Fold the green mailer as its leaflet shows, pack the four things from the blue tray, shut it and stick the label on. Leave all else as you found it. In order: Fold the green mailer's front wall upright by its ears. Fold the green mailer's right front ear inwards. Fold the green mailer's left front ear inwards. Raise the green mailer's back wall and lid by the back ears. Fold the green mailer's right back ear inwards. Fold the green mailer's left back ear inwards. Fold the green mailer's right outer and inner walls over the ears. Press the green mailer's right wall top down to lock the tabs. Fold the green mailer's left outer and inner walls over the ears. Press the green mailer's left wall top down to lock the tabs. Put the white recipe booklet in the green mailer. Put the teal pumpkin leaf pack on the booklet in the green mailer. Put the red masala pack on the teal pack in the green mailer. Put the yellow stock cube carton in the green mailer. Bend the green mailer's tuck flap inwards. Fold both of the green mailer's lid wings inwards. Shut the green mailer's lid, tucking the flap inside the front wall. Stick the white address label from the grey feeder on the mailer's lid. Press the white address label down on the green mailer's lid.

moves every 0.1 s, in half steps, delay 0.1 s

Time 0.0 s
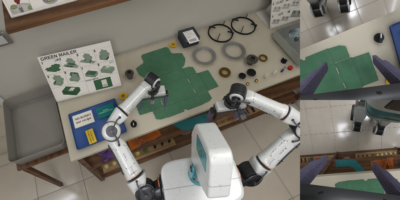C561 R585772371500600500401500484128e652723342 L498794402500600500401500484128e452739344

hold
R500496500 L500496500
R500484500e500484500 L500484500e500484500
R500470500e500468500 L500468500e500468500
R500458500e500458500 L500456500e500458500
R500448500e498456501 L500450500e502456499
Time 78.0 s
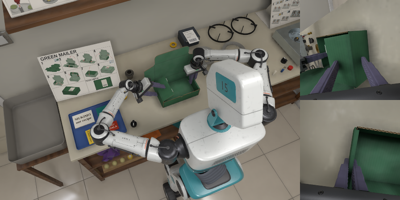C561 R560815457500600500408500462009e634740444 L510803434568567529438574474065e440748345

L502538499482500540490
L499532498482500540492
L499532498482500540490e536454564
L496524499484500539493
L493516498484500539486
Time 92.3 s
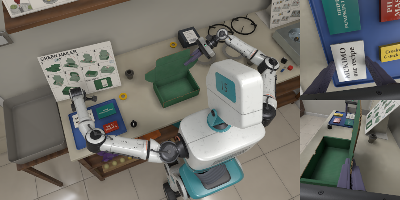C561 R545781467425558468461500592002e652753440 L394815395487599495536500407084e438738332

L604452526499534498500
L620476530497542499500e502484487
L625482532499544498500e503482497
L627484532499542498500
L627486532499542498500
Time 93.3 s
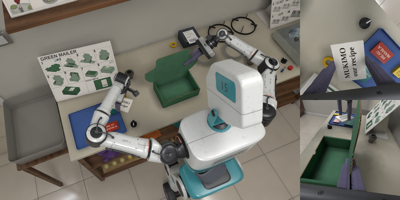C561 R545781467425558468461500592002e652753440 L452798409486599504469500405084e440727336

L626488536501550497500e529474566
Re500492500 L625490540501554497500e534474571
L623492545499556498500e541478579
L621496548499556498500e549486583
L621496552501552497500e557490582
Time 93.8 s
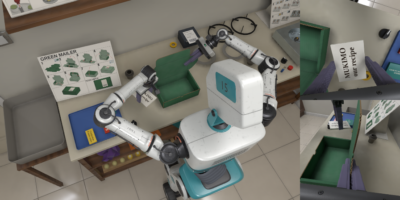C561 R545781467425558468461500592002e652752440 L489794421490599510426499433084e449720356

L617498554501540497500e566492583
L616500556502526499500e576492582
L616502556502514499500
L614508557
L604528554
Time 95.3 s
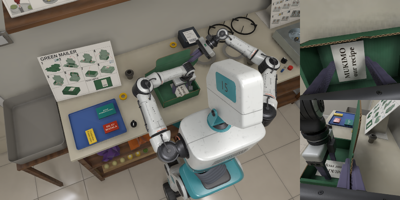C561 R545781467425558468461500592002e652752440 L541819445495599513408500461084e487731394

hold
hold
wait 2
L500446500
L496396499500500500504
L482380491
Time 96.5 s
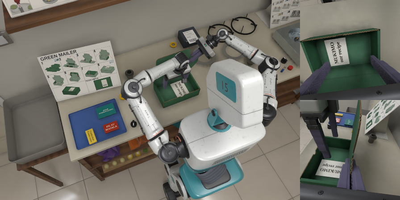C561 R546781467425558468461500592002e652752440 L530792439495599513408500461116e473718381

L389510444e416514420
L387510447e423518414
L386508449498500501500e432520411
L385508452e440526408
L384506456e451528409
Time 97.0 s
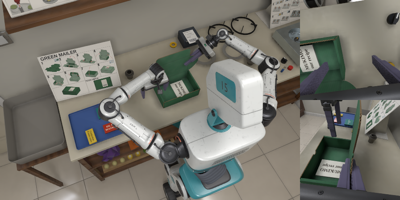C561 R545781467425558468461500592002e652752440 L497794423495599514408501461124e450722358

L382506463e461528414
L380504470e470528423
L380506475499502503500e477528432
L379506477e485526442
L377506480e490522451
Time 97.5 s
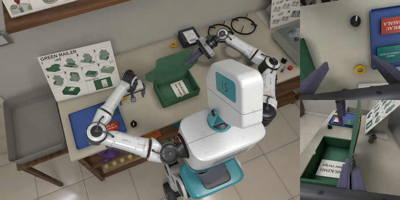C561 R545781467425558468461500592002e652752440 L464795413495599513407501462124e440730335

L380508481
L382516480
L395542482
L416562488
L453546492
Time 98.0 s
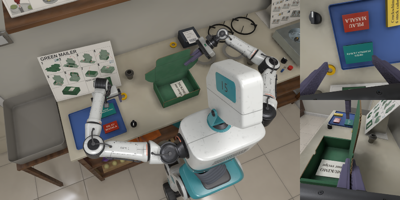C561 R545781467425558468461500592002e652752440 L432800408495599513407501462124e437736324

L485516499
hold
hold
hold
hold
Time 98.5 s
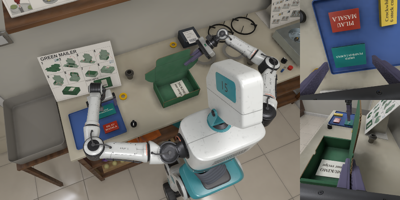C561 R545781467425558468461500592002e652752440 L426806407495599513407500462124e437738323

hold
hold
L503500501
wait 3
L500524500
L502548499499500498496
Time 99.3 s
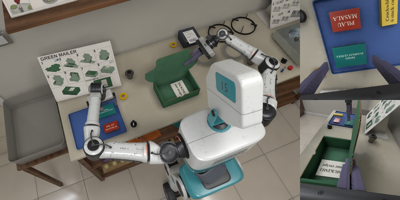C561 R545781467425558468461500592002e652752440 L427806407494599513407500462124e437738324

L502556499
L502552499e499506504
L502532499
L499512498
hold
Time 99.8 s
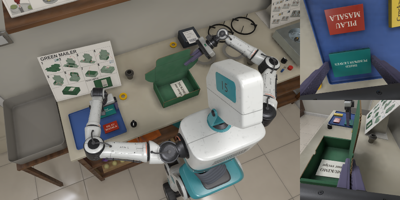C561 R545781467425558468461500592002e652752440 L427818407496599512407501462120e437740325

L500498500501500502492
L500498500
L500500500500500500492
hold
L500500500500502500492
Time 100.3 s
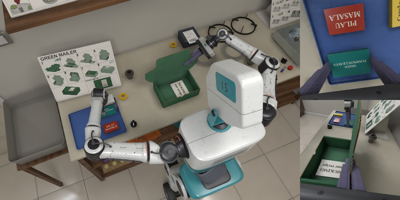C561 R545781467425558468461500592002e652752440 L427819407495599513407500462109e437741324

hold
L500500500500500500492
hold
hold
L511452503
L529410505
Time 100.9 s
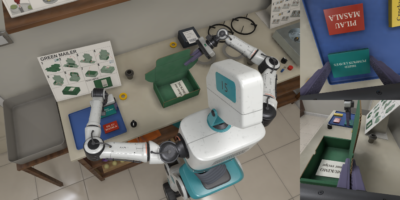C561 R545781467425558468461500592002e652752440 L427818407495599513407500463108e437741324

L563414511500498500500
L596444516
L614466519e506474536
L618474520e508470544
L618478520e512468549
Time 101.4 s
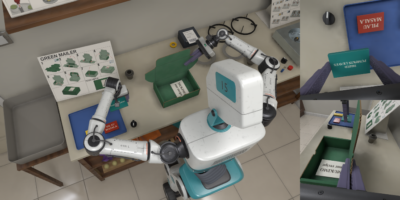C561 R545781467425558468461500592002e652752440 L450800411494599513408499462108e438735327

L617478522
L618480526
L620484530499498498500
L617488535e537468585
L615492542e544470587
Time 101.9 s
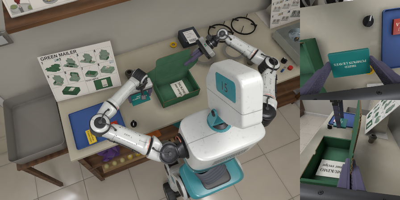C561 R545781467425558468461500592002e652752440 L482795418494599512408499461108e443726345

L613494547e555472589
L611498549e563478588
L610498552e571484586
L610500552e575490580
L609502554e582496576
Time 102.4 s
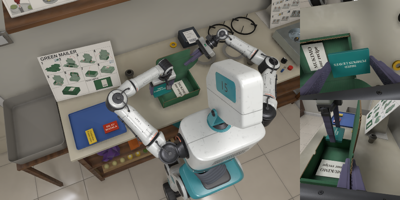C561 R545781467425558468461500592002e652752440 L513794431494599512408499461108e460719370

L607506555e587502570
L602522552e587514564
L589544546e579526554
L556580530e549542539
L522602516e519550525
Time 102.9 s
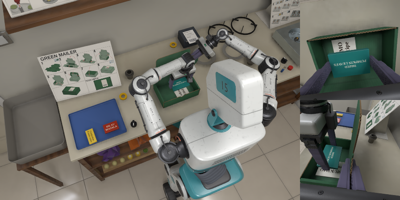C561 R545781467425558468461500592002e652752440 L540801444494599512408499461108e484722389

L502584506
L498548501
L497520499
L498506501500500500510
L498500501500500500509
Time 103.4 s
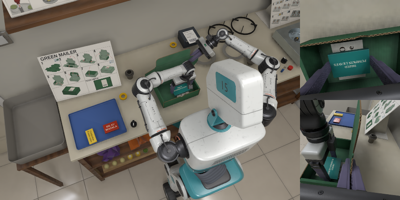C561 R545781467425558468461500592002e652752440 L541817445494599513408500461108e487730393

hold
hold
L500500500
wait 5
L499500498
hold
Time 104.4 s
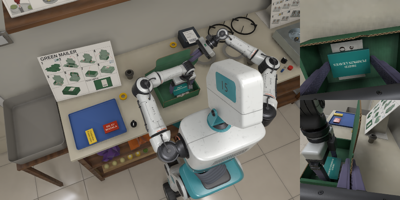C561 R545781467425558468461500592002e652752440 L541817445494599513408500461117e486730393

hold
hold
L500448500
L496396499500500500497
L477384489
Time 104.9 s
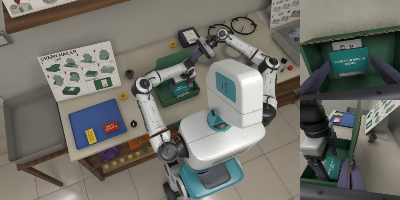C561 R545781467425558468461500592002e652752440 L541809445495599513408500461117e486728393

L451404474
L423442460500500500497
L401480449500500500493e413484436
L390502442e408496425
L391508439e413506422
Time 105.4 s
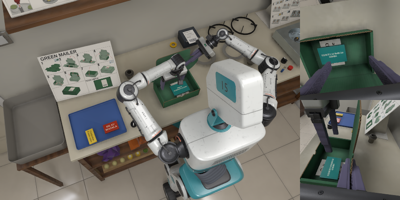C561 R545781467425558468461500592002e652752440 L522792435495599514408501461107e471718380

L396510434e419512415
L401508425e425516407
L408508415496500501500e430520399
L413508409496500501497e439524392
L413506411e447532385
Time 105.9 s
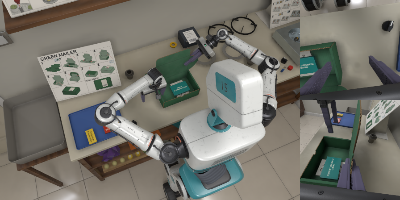C561 R545781467425558468461500592002e652752440 L498794418495599514408501461107e448721355

L408506415498500501500e458540379
L401506425e468546380
L394508434e481550386
L388508443
L384508450
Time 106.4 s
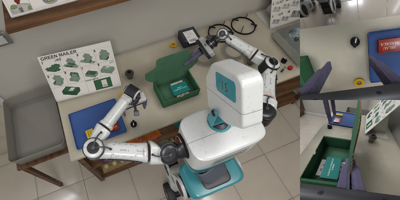C561 R545781467425558468461500592002e652752440 L472795396496599514408501461107e438733322

L383510453499502503500
L385518452
L399544456
L419564466
L453548480
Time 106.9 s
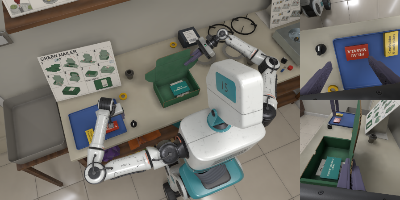C561 R545781467425558468461500592002e652752440 L440802382496599513407501463104e440746300

L483516493
hold
hold
hold
hold
L501526502
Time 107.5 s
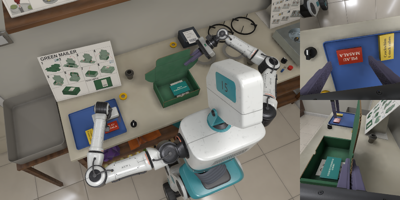C561 R545781467425558468461500592002e652752440 L436806380495599513407500462104e441748297

L503550501
L502558499
L500552500
L500532500
hold
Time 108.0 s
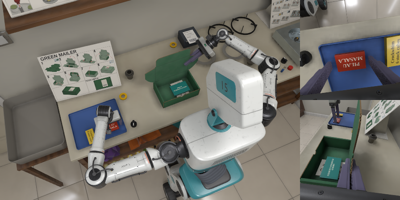C561 R545781467425558468461500592002e652752440 L437818381495599513407500462104e441749297

hold
L500500500500500500492
hold
hold
hold
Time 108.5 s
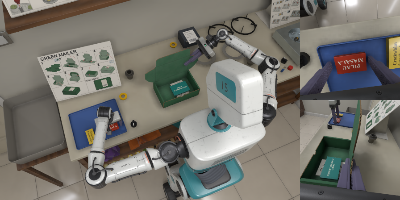C561 R545781467425558468461500592002e652752440 L437819381495599513407500462096e441749297

L500500500500500500492
hold
L500500500500500500492
hold
L500500500500500500492
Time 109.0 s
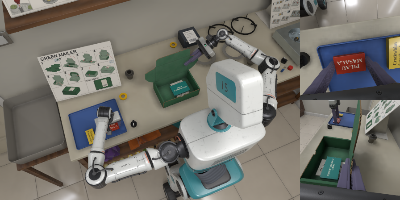C561 R545781467425558468461500592002e652752440 L437819381495599513407500462084e441749297

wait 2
L510450505
L527408512
L559414525
L589444538
Re501500502 L606464547500498500500e486456570
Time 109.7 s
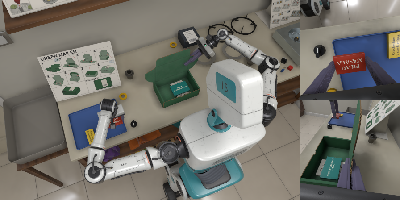C561 R545781467425558468461500592002e652752440 L446804385494599513407500462084e440746300

L613474547
L611476547
L611480549
L608482557e515442609
L603484567
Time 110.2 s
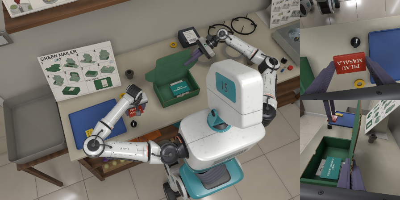C561 R545781467425558468461500592002e652752440 L476797398494599513408499461084e438733324

L596486578
L590492586
L587496589501498497500e559468613
L587496589
L590498586
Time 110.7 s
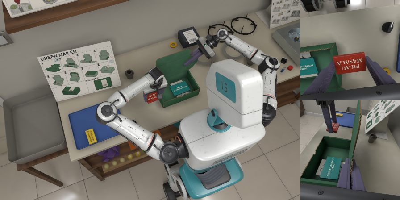C561 R545781467425558468461500592002e653752440 L501794420494599512408499460084e449721356

L596500580
L604500571
L607504561e590496575
L608514557
L600530553
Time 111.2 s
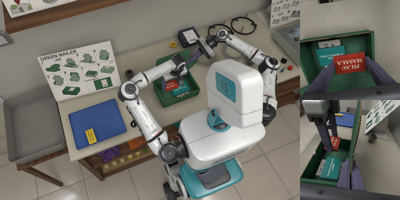C561 R545781467425558468461500592002e653752440 L528795438494599512408499460084e472719381

L570566538
L535594522
L512580511
L501548504
L498520501
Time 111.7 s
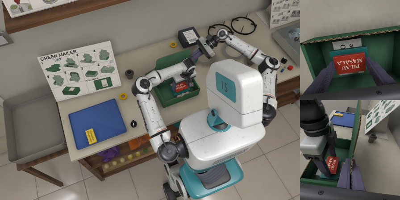C561 R545781467425558468461500592002e653752440 L541812445494599512408500460084e486728393

L500506500500500500510
L500500500500500500509
L500500500
hold
hold
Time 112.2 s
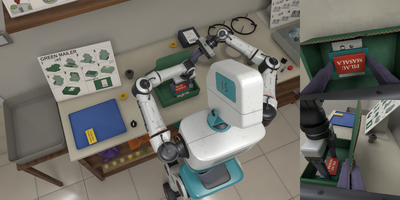C561 R545781467425558468461500592002e653752440 L541814445494599513408500460094e486729393

hold
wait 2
L498444501
L492392496500498500492e493442479
L461392479500490500500
L428422461498482501482
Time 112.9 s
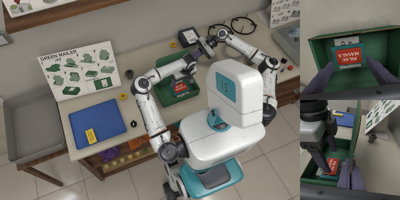C561 R546781467425558468461500592002e652752440 L539799445494599513409500459093e485723391

L401462449498474501500
L387494441500470500473
L385508433500466500500e413494424
L387508428498462501496e422496418
L396510417498454501500e427502415
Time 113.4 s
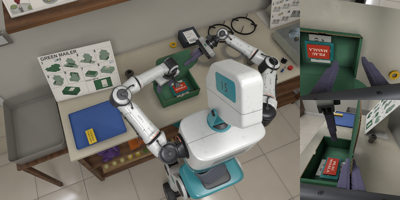C561 R545781467425558468461500592002e653752440 L512793429491599512423501436062e464717374

L403510406498446501500e434504408
L411506399498436501500e443506405
L417506397498428501500e451512403
L415506408498422501500e460518406
L411504422496418501500
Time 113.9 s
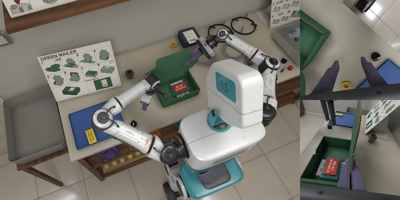C561 R545781467425558468461500592002e652752440 L487795403487599506470501404062e446718347

L410504437496416499500
L410504450498416501500
L408504457498418501500
L408504459498418501500e492524444
L409504461499418503500e494526449
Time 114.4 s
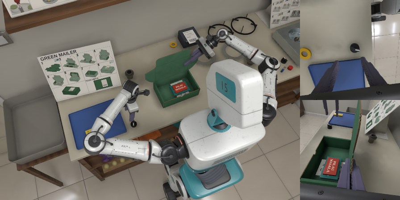C561 R545781467425558468461500592002e653752440 L462795388489599494546500411062e439727326

L411502462499418503500e496528455
L411502462498418501500
L411502462499418503500
L411504462499418503500
L412504464499418503500
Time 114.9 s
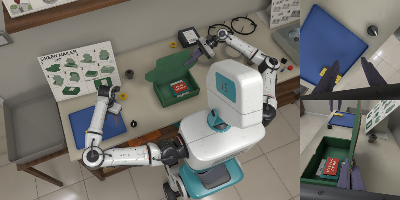C561 R545781467425558468461500592002e653752440 L438796378496599487595499470062e438735313

L410506463499418503500
L408514463501422502500
L410540463501438502500
L416560465499458503500
L446546478499480503500
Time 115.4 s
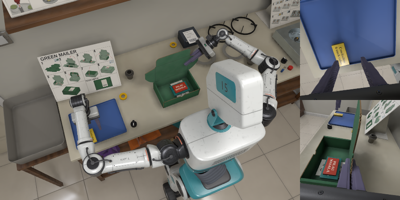C561 R545781467425558468461500592002e653752440 L414802368506599487593499537062e438741307

hold
hold
L501498502501500502500
hold
hold
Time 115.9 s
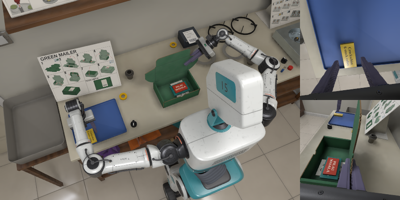C561 R545781467425558468461500592002e652752440 L410806366506599487591500542062e438742307

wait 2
L496526501
L494550502
L494558500
L496552499500502500500
L498532501
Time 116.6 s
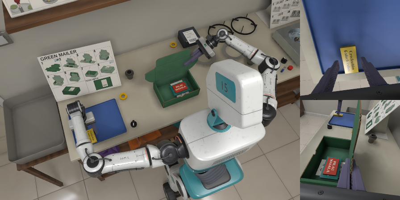C561 R545781467425558468461500592002e653752440 L409813366506599487591500542062e438743308

L498510501
hold
L500500500500500500492
L500500500
hold
hold
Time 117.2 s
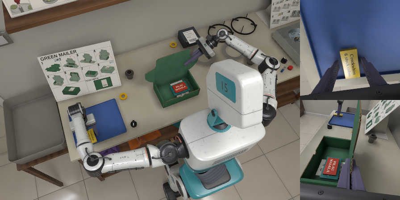C561 R545781467425558468461500592002e653752440 L408819366506599487591500541062e438743308

hold
L500500500500500500492
hold
L500500500500500500492
hold
